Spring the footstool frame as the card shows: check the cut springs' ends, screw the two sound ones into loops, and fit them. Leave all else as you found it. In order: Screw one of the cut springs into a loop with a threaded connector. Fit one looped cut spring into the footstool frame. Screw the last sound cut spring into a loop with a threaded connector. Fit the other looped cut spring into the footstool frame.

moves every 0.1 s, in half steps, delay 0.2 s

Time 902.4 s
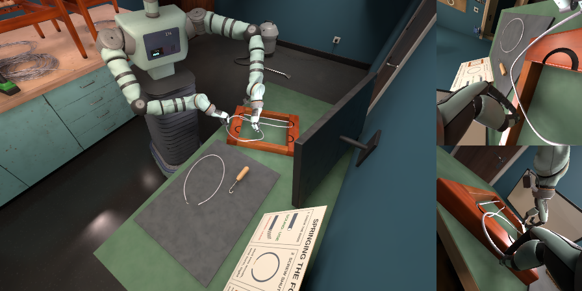C549 R512695463529595491591469472000t513535605i514545606m506538552e407652450 L553685444541590483538500593000t514469603i514454604m505463562e542601530

L492496500
hold
Li500499500
hold
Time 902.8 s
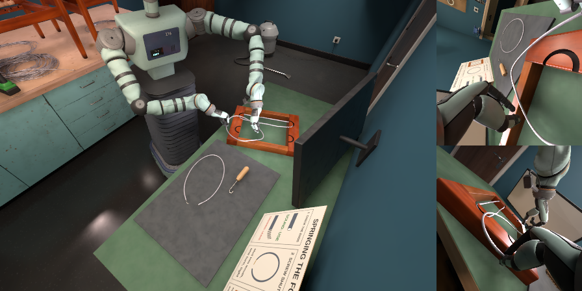C549 R512695463529595491591469472000t513535605i514545606m506538552e407652450 L552685444541590483538500593002t513471604i513450605m505463563e542601530

hold
L500514508500496500500
L507532514499492498500
L511538515499490498500
L511536513499490498500
L506528510499492498500
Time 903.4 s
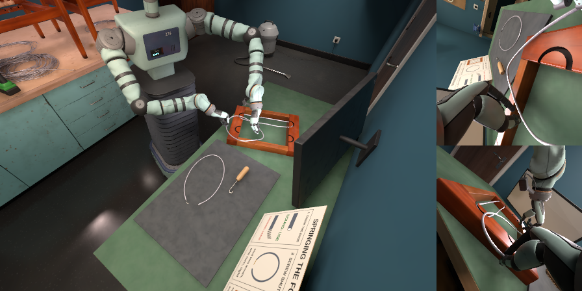C549 R512695463529595491591469472000t513535605i514545606m506538552e407652450 L553689445542590485535500594003t513472604i513450605m505463563e542606532

L503520505498492500500
L501516502500492500500
Ri510459468 L503514503500492500500
L513508499
